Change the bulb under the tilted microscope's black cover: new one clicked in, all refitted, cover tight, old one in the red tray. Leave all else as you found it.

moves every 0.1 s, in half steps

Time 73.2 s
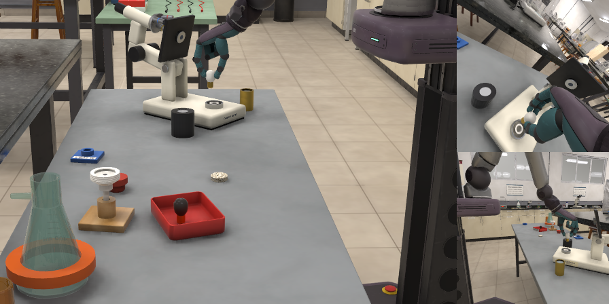C518 R492595694497600501406497533017t516530624i524561625m507562625r490542556l478542551e551462695

R522560523
R509542509
hold
hold
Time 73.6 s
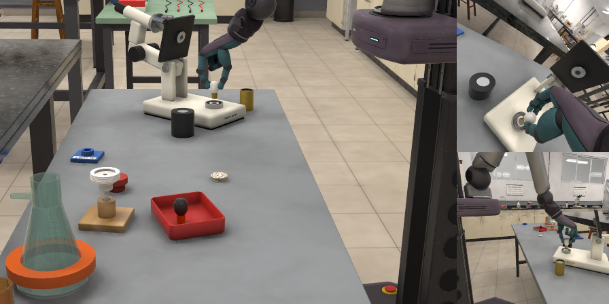C518 R493602696500600500406500535017t516530624i524561625m507562625r490542556l478542551e548467699

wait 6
R504500497
hold
hold
R504498497
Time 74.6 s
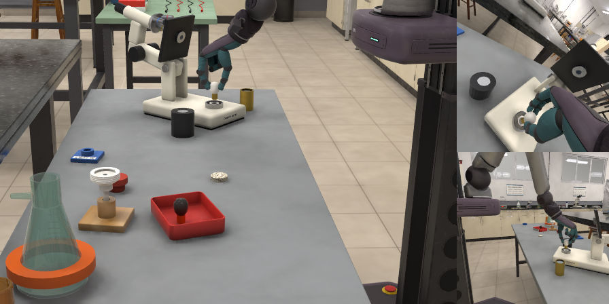C518 R493602696500600500406500535017t516530624i524561625m507562625r490542556l478542551e547468699

hold
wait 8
R502502501
R499506502
R499510502
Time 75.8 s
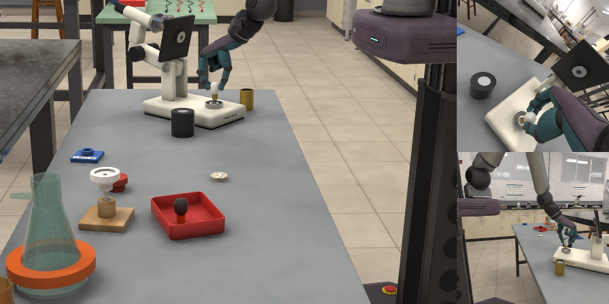C518 R493603696500600500406500535017t516530624i524561625m507562625r490542556l478542551e547468699

R499512502
R502512501
R502512501
R502514501
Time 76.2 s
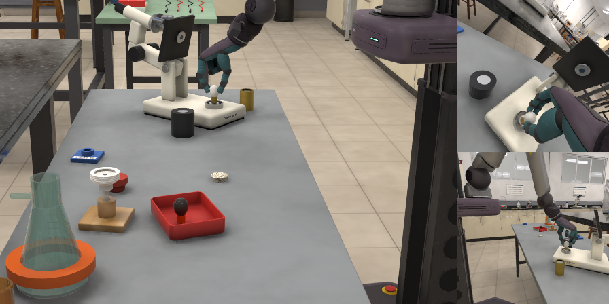C518 R493605696500600500406500535017t516530624i524561625m507562625r490542556l478542551e546470700

R502514501
R503512499
hold
hold
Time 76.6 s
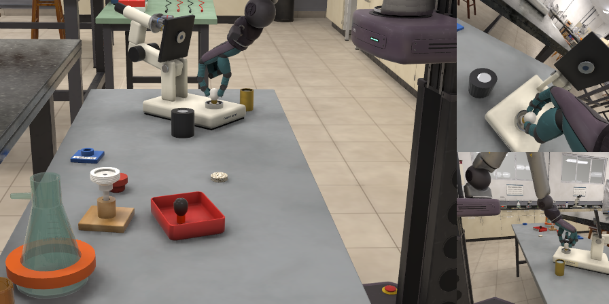C518 R493607696500600500406500535017t516530624i524561625m507562625r490542556l478542551e545472701

hold
hold
Rt500509498i500497499m499494498
Rt501500500i500499500m500499500
Rt500498500i500502500m500502500
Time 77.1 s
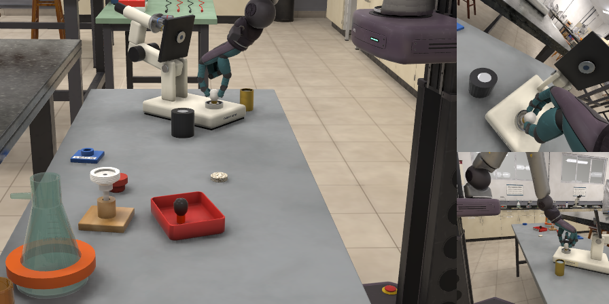C518 R493607696500600500406500535019t516528624i524561625m506562626r490542556l478542551e545472701

R502498501t500496500i500504500m501504500
R503488499i500504500m500504500
R501476498i500503500m500503500
R502466496500498500500i500503500m500503500r500500503l500499504
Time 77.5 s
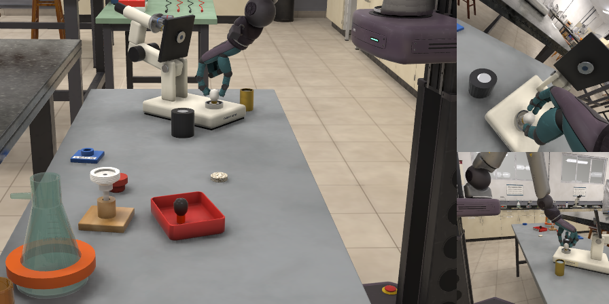C518 R493606696500600500406500535027t516525624i524566625m506567626r490542556l478542551e545471700

R502464496r500499504l500499503
R501474498r500500505l501498506
Rt499500500i500501501r500500504l501499503
R503494499r500500504l500500503
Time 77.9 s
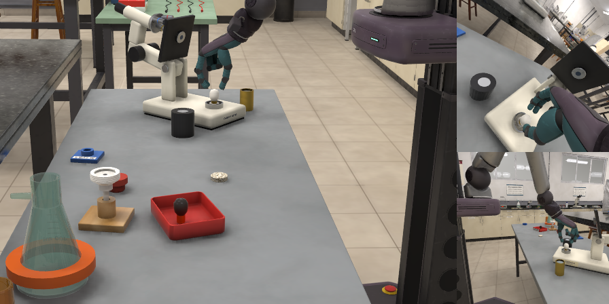C518 R493602696500600500406500534029t515525624i524568625m507569626r490542561l478540556e547467698

Ri500501500r500500502l500500502
Rr500500502
hold
Rt500505500i500496500m500494500r500498502l501499502
hold
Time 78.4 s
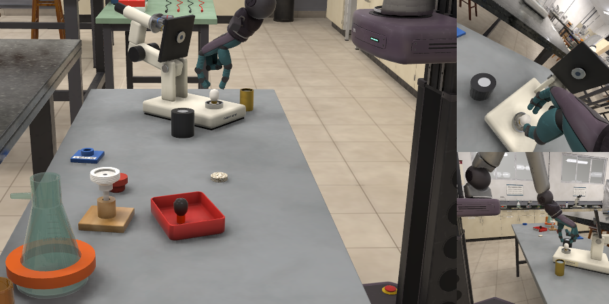C518 R493601696500600500406500534025t515527624i524567625m507566626r490541565l479539559e548467698

Ri500496500m500494499
Rt500504500i500495500m500494499
Rt500504500m500495500
Rt500504500i500495500m500496500
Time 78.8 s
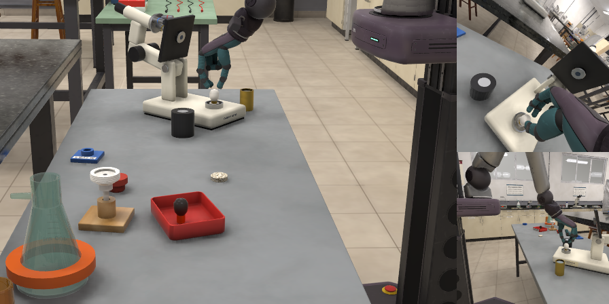C518 R493601696500600500406500534013t515532624i524561625m507559625r490540566l479539560e548467698

Rt500504500i500495500m500495500
Rt500504500i500495500m500495500
Rt500504500i500495500m500495500
Rt500504500i500495500m500495500
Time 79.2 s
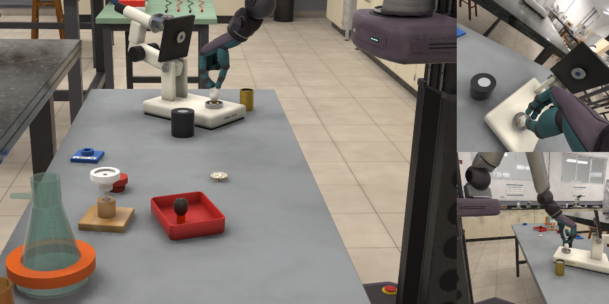C518 R493601696500600500406500534003t515537624i524555626m507553625r490540566l479539560e548467698

Rt500504500i500495500
Rt500504500i500496500
Rt500504500
R502500501t500503499i499498499m499498499l500501499
R502502501t501510497i498494498m499495498r500501498l500501498
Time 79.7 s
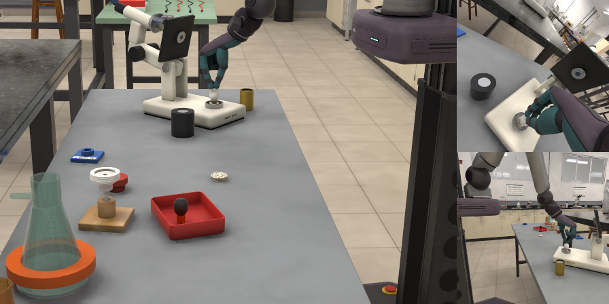C518 R493601696500600500406500534000t515540625i524551626m507551625r490540566l479539560e548467698

R502506501t502517493i497491496m499492495r500500497l501500497
R503508499t501509497i499495499m500496498r500500497l501500497e497510510
R503512499t500502499i500498499m500499499r500500497e496514512
R504516497t500502499i500498499m500499500r500500497l500500498e495516513
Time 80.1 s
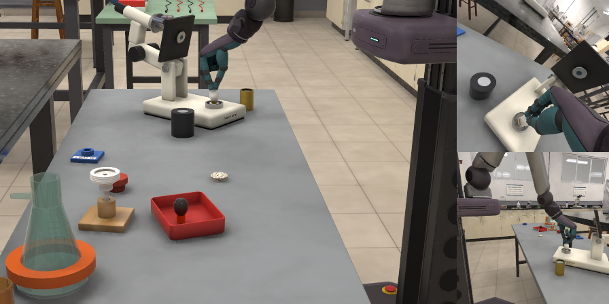C518 R493602696500600500406500534000t515542624i524550626m506549624r490540562l479539556e547468699

R505520498r500501498l500501498
R506526497t501512496i499497498m500497499
R506532497t502520492i498494497m499494497r500501499l500501499
R506536497t503522491i498493496m499494497r500501498l500501498
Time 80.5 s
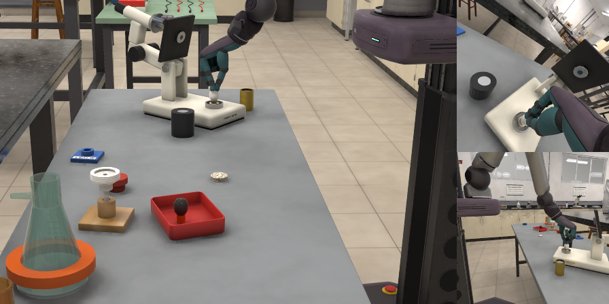C518 R493603696499600500406499534000t514540624i523546624m506546622r490541560l479540554e547469700

R508534498t502518493i498495498m499495499
Rt502513496i499499499m500497500
R505532498t502508498i499501500m501500502
Rr500500501l500499502
